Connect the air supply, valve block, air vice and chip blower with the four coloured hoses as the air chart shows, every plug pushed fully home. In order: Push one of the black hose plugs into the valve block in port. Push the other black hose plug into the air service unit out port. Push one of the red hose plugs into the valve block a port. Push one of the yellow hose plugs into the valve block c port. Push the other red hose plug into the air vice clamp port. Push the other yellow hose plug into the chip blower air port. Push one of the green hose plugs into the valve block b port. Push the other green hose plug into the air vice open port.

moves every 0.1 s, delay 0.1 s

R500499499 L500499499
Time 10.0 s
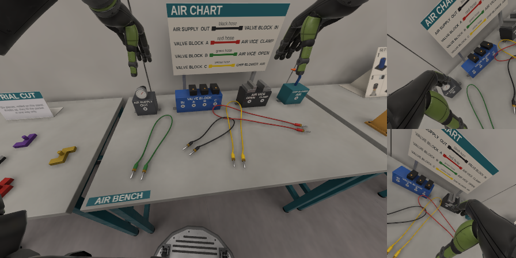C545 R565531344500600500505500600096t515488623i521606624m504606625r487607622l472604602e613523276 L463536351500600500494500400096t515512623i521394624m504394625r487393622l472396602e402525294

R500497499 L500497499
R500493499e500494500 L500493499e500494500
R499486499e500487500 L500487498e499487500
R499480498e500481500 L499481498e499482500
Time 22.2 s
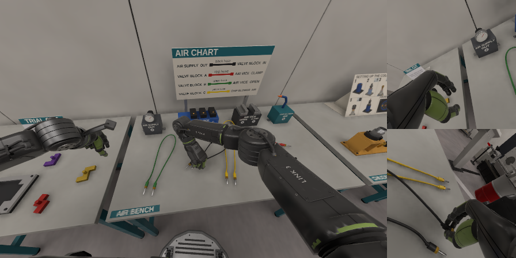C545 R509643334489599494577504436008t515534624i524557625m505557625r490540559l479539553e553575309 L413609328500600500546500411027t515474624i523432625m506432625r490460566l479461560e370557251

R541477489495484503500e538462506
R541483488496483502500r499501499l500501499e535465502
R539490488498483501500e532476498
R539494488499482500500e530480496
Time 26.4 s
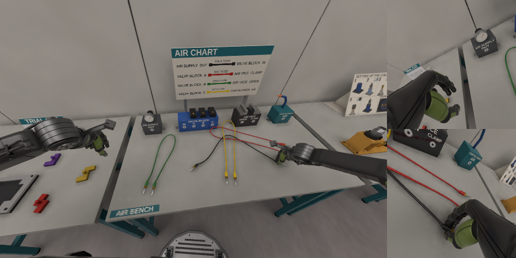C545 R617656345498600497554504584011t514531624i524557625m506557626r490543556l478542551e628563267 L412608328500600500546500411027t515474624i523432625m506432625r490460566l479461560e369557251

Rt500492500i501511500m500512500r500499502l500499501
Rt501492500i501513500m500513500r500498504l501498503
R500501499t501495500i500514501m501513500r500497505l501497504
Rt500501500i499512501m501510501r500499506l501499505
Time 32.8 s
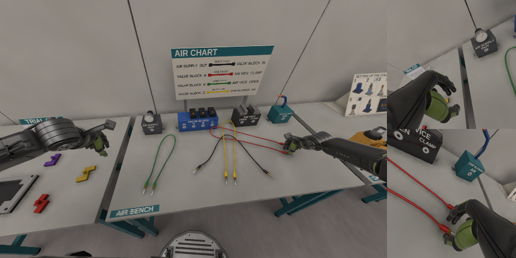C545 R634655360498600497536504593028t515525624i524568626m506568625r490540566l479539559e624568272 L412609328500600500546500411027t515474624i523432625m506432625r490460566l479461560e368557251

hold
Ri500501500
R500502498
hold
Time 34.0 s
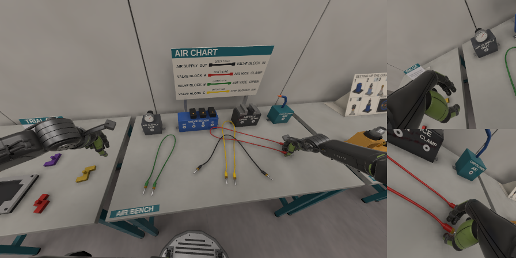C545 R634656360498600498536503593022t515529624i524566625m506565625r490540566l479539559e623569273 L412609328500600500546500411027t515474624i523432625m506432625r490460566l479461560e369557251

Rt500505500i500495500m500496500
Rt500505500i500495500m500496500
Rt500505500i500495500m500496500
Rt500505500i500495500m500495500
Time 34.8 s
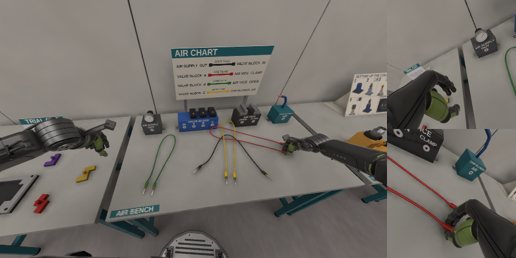C545 R634656360498600497536503593011t515534624i524560625m506561625r490540566l478539559e623569273 L412609328500600500546500411027t515474624i523432625m506432625r490460566l479461560e369557251

Rt503527489i498488496m499488495l501500497
Rm499488494r500500497
Ri498487495r500500497l501501498
Rt503524490m500487494l501501498
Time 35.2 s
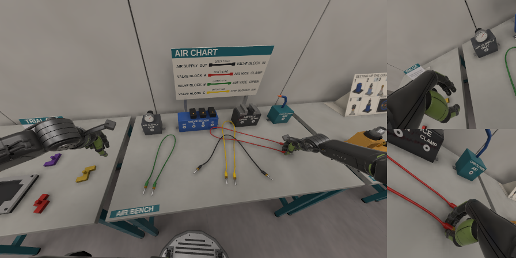C545 R634656360498600497536503593009t515536624i524560625m506560625r490540562l479540556e623569273 L412609328500600500546500411027t515474624i523432625m506432625r490460566l479461560e369557251

Rr500500497l500500498
Rr500500497l500500498
hold
Rr500501498l500501498
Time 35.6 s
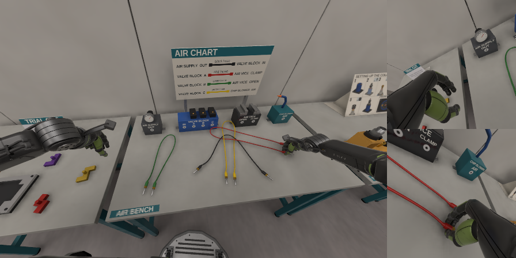C545 R634656360498600497536503593009t515536624i524559625m507560625r490540559l479540553e623569273 L412609328500600500546500411027t515474624i523432625m506432625r490460566l479461560e369557251

R501501498
hold
Rr499501499l500501499
hold
R500500498
Rt504524490r500501499
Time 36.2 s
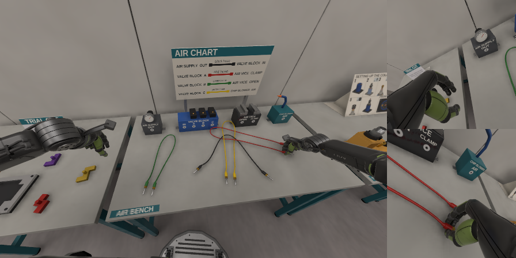C545 R634656360499600497536503593008t515536624i525559625m507560625r490541557l478542551e623569273 L412609328500600500546500411027t515474624i523432625m506432625r490460566l479461560e369557251

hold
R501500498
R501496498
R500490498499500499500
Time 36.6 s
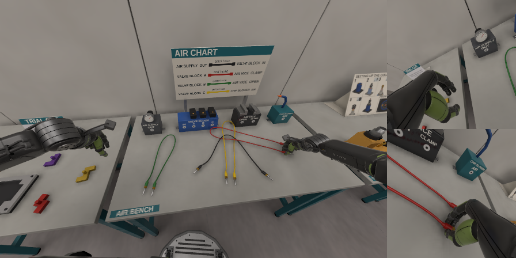C545 R634656360499600497536504593009t516536624i525559625m507560625r490542556l478542551e624569272 L412609328500600500546500411027t515474624i523432625m506432625r490460566l479461560e369557251

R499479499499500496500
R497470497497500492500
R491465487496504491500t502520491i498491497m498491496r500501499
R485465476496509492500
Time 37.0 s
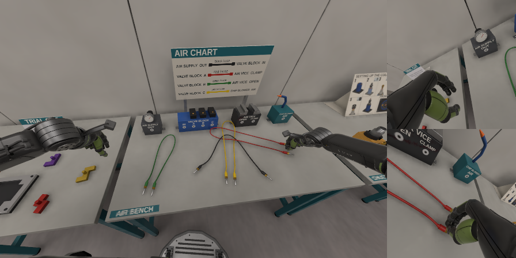C545 R632645357508599493539503592000t516547621i524554623m506552622r490542556l478542551e626563269 L412609328500600500546500411027t515474624i523432625m506432625r490460566l479461560e368557251

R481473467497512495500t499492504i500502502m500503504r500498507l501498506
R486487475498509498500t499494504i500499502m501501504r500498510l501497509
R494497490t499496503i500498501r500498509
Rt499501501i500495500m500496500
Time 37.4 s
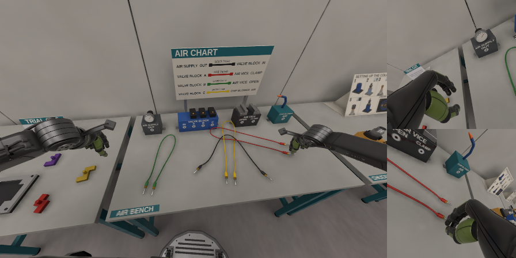C545 R627637348512599489550503587000t515542624i524554626m506554626r490540565l479539559e629559263 L412608328500600500546500411027t515474624i523432625m506432625r490460566l479461560e369557251

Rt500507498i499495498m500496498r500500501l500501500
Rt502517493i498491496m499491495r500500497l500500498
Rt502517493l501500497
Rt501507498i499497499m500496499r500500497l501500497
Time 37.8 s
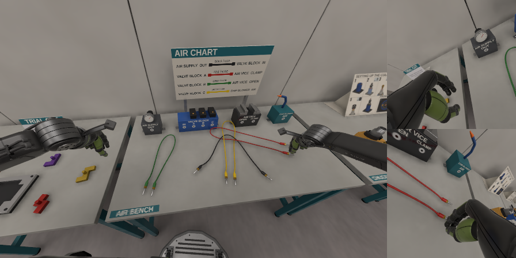C545 R627638348512599489550504587000t515545623i524551625m506551624r490540564l479539558e629559263 L412609328500600500546500411027t515474624i523432625m506432625r490460566l479461560e369557251

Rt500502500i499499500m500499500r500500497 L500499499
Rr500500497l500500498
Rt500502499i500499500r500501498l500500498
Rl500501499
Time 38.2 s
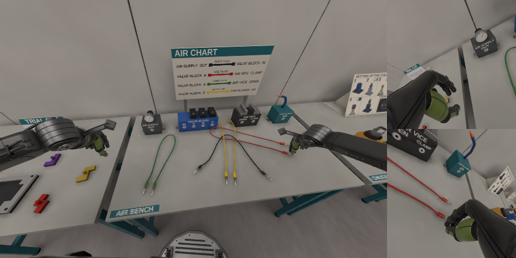C545 R627638348512599489550504587000t515543624i523552625m506552625r490540561l479539555e629559263 L412609328500600500546500411027t515474624i523432625m506432625r490460566l479461560e369557251

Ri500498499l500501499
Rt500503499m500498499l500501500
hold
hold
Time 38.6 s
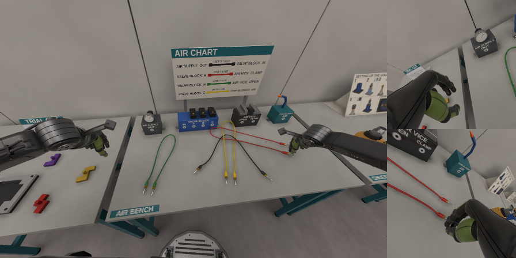C545 R627638348512599489550504587000t515543624i524552625m506551625r490541560l479540555e629559263 L412609328500600500546500411027t515474624i523432625m506432625r490460566l479461560e369557251

hold
hold
R504503505501497502500
R508507510502495504500t500499500i500502500m500502500r500500501l500500501
R509509512502494505500t500490501i501509501m500510501r500500502l500499502
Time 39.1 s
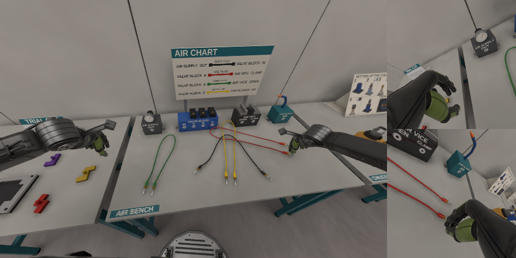C545 R628639350510599490547504588000t515543624i524552625m506552625r490541560l479540555e629560264 L413609328500600500546500411027t515474624i523432625m506432625r490460566l479461560e369557251

R509509512503494505500t500484500i501515500m500515500l500498503
R510509511503494504500t500484500i500514500m500514500r500500502l501498503
R510509511503494504500r500500502
R509508512503494505500i499503500l500500502
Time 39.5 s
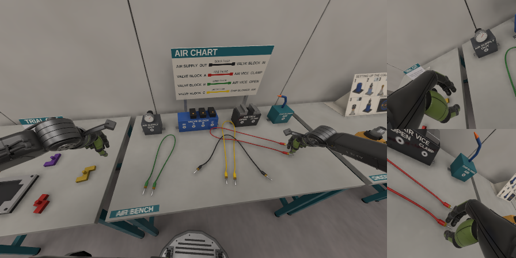C545 R632644355504600494538505592023t515528624i524566625m506566625r490541563l479538558e627563267 L412609328500600500546500411027t515474624i523432625m506432625r490460566l479461560e369557251

R509507511503494505500r500500502
R506504506l500501501
Rr500500502
R500499499r500499501
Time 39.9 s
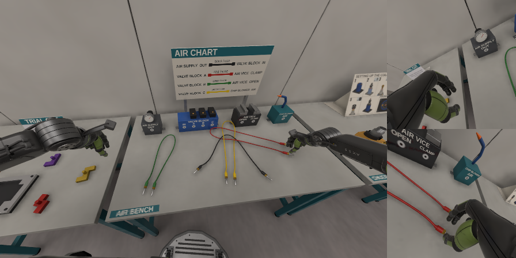C545 R635647359499600496532504595028t515525624i524568625m506568625r490541565l479539560e626565269 L412609328500600500546500411027t515474624i523432625m506432625r490460566l479461560e368557251

hold
R500500499
R499509499
R499518499
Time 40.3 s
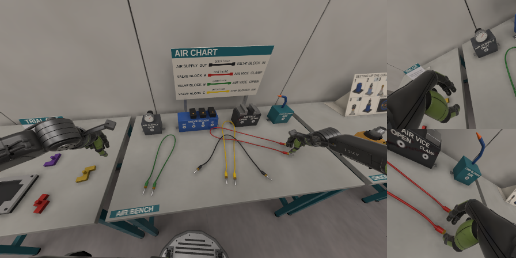C545 R635649360499600497532504595028t515525624i524568625m506568625r490540566l479539560e626566270 L412609328500600500546500411027t515474624i523432625m506432625r490460566l479461560e369557251

R500519499
R500514499
R500509498
R500506499
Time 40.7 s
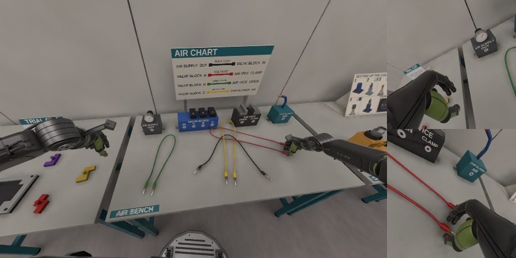C545 R635656359499600496532504595028t515525624i524568625m506568625r490540566l479539560e624569271 L412609328500600500546500411027t515474624i523432625m506432625r490460566l479461560e368557251

hold
R499501499
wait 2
R498501499t500504500i500497500m500496500
R496500499
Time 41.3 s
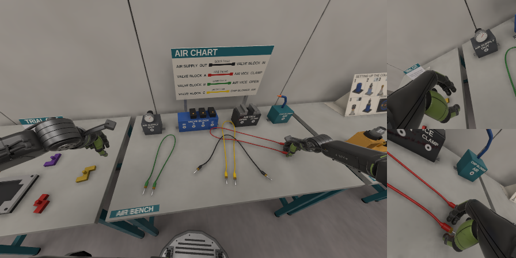C545 R635656360499600497532503595027t515525624i523567625m506568625r490540566l479539560e624570272 L412609328500600500546500411027t515474624i523432625m506432625r490460566l479461560e369557251

Rt500504500i500497500m500496500
R499501498t500504500i500497500m500496500
Rt500504500i500497500m500496500
Ri500497500m500496500
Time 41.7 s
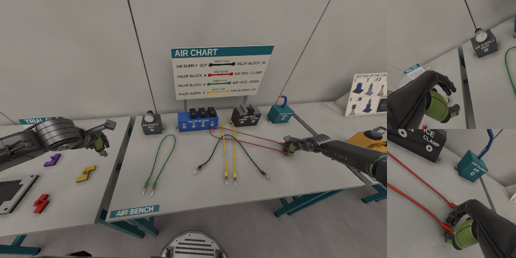C545 R634656360499600497532503595018t515530624i523563625m506562625r490540566l479539560e624569272 L413609328500600500546500411027t515474624i523432625m506432625r490460566l479461560e369557251

Rt500504500i500496500m500496500
Rt500504500m500495500
Rt500499500i500496500m500501500
Ri500496500m500501500
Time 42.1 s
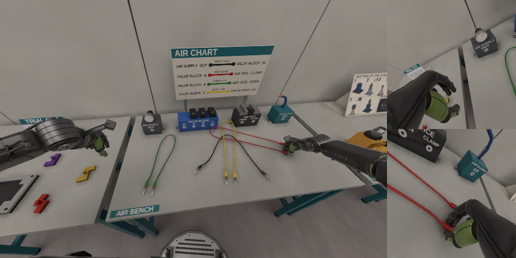C545 R634656360499600497532503595012t515532625i523560625m506559625r490540566l479539560e624569272 L413609328500600500546500411027t515474624i523432625m506432625r490460566l479461560e369557251

R500500498i500498501
Rt501513497i499497499m500494498r500500499l500500499
Rt502524492i499493497m500489496r500500497l500500497
Rt503531488i498489495m499486494l501500497
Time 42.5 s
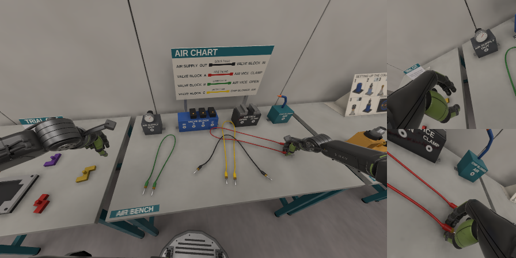C545 R634656360499600497532503595010t515533624i523558626m506559625r490540565l479539559e624569272 L412609328500600500546500411027t515474624i523432625m506432625r490460566l479461560e369557251

R500500498t503528488i498487494r500500497
Rm499486493r500500497l501501497
R500499498
R500495498500500499500r500500497
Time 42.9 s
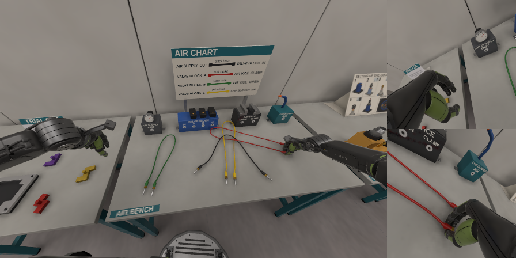C545 R634656360499600497532504595008t515535624i524558625m506558625r491540561l479540555e624569272 L412609328500600500546500411027t515474624i523432625m506432625r490460566l479461560e369557251

R499488499499500498500r500500497l500500498
R498477499498500495500
R495470496497500492500
R487468484497505492500r499501498l500501498
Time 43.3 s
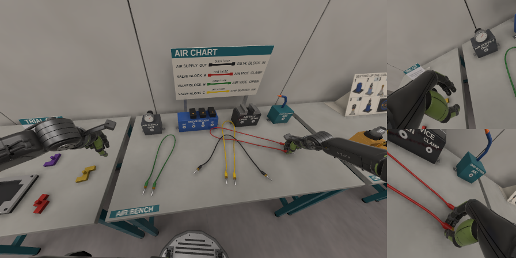C545 R634650359505600494532504595008t516535624i524558625m507558625r491540558l479540553e625565270 L412609328500600500546500411027t515474624i523432625m506432625r490460566l479461560e368557251

R479471471497511493500
R476480463498515496500
R474490460499516499500
R471496458499516500500t502526489r500502499l500501499e505497488
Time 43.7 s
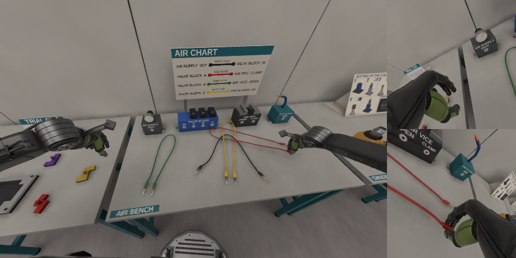C545 R625639346512599490549503587008t516535624i524559625m507558625r490541557l479541551e630560261 L412609328500600500546500411027t515474624i523432625m506432625r490460566l479461560e369557251

R467499458499516500500e503498492
R463500461499516501500e500502499
R460501464499516501500e497501508
R457500468499517500500e493503518
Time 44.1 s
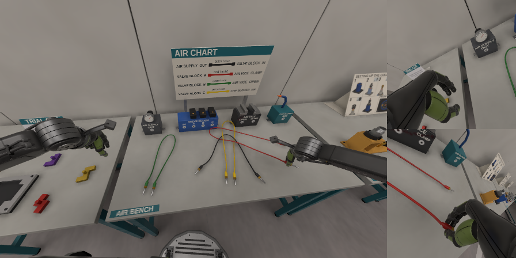C545 R611639329509599488568503573008t516535624i524558625m507558625r490542556l478542551e631560259 L412609328500600500546500411027t515474624i523432625m506432625r490460566l479461560e369557251

R455502471499517500500
R456507472500516502500
R459512473501516503500
R467521477503515503500
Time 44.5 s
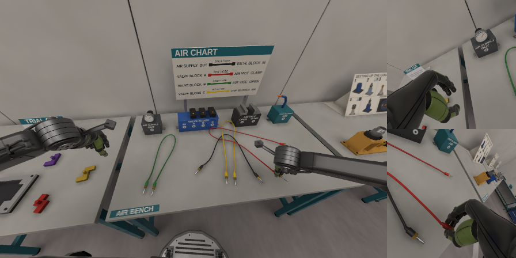C545 R592641316504599488584503554008t516535624i524559625m507558625r490542556l478542551e626564269 L413608328500600500546500411027t515474624i523432625m506432625r490460566l479461560e369557251

R475528482506512504500
R486527488507507504500
R494523493506502504500
R499517497
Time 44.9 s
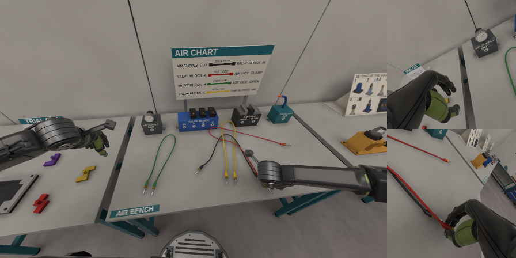C545 R583652310498600496591503541008t516535624i524559625m507558625r490542556l478542551e623572273 L413608328500600500546500411027t515474624i523432625m506432625r490460566l479461560e369557251

R500511499
R500505500500500500500
hold
hold
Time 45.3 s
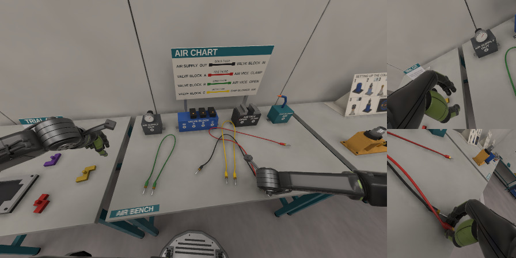C545 R582656310497600498591504541008t516535624i524558625m507558625r490542556l478542551e623573273 L413608328500600500546500411027t515474624i523432625m506432625r490460566l479461560e369557252

hold
hold
hold
hold
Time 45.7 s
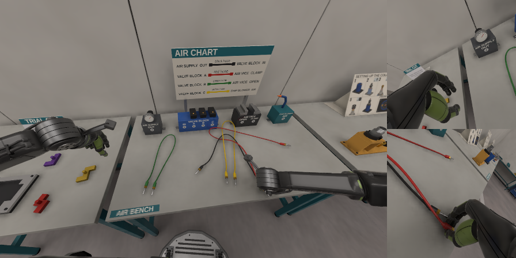C545 R582656310497600498591504541008t516535624i524558625m507558625r490542556l478542551e623573273 L413609328500600500546500411027t515474624i523432625m506432625r490460566l479461560e369557252

hold
hold
Rt503526489m498485492r500501500
hold
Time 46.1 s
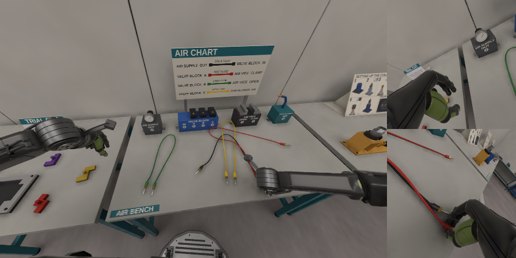C545 R582656310497600498591504541008t516535624i524558625m507558625r490542556l478542551e623573273 L413609328500600500546500411027t515474624i523432625m506432625r490460566l479461560e369557251

hold
hold
R499499490497500499500
R497498481494500497500
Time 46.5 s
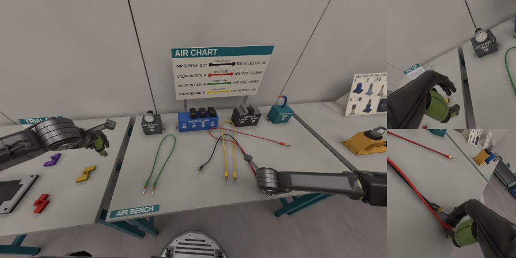C545 R582656310497600497591504541008t516535624i524559625m506558625r490543556l478542551e622573273 L413608328500600500546500411027t515474624i523432625m506432625r490460566l479461560e369557251

R500497480492499496500
R506497485492497497500
R515498496496495498500
R523499506499494499500
